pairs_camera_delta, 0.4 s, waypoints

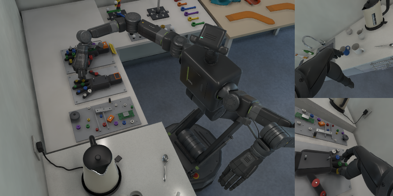R -363 -132 1756, -4 67 74, -17 72 -67, 27, tips 16 26 124, 25 68 125, 7 68 125, -10 42 58, -22 41 53. L 318 280 1131, -4 62 79, 83 -42 37, 96, tips 15 12 123, 21 -106 124, 4 -106 125, -13 -107 122, -28 -104 102. Base. Camera 2250, 4 -62 -78

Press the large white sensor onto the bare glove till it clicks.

R: position x=+111 y=+74 z=-72 rotation rx=+0.1 ry=+0.1 rz=-0.1 grip=+3 thumb thumb_x=+0 thumb_y=-2 thumb_z=+0 index index_x=-1 index_y=+2 index_z=+0 middle middle_x=+0 middle_y=+2 middle_z=+0 ring ring_x=+0 ring_y=-2 ring_z=+6 little little_x=+0 little_y=-1 little_z=+5 | L: position x=+1 y=+0 z=+0 | base forward=+0 left=+0 turn_left=+0.0
